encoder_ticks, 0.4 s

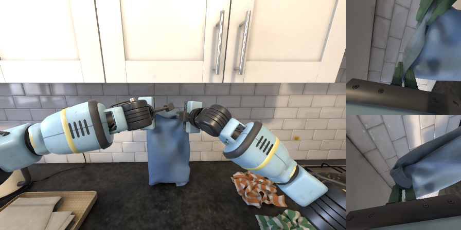R joints 95 20 -54 89 31 -55 138, 679 -28 1315, 89 43 -16, -20 6 -98, 9. L joints 121 25 -87 91 31 -68 -12, 678 85 1327, 98 -5 -20, -20 -4 -98, 7. Torso joints 485. Base. Head 0 15. Camera 149 0 1457, 97 0 -26, 0 -100 0
3134,2271,1435,3065,2403,1427,3613,9,3421,2331,1062,3084,2402,1277,1906,7,485,0,0,2048,2048,2219

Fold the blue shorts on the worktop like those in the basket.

3107,2313,1428,3176,2458,1339,3660,5,3412,2361,1068,3189,2470,1187,1932,4,485,0,0,2048,2049,2219
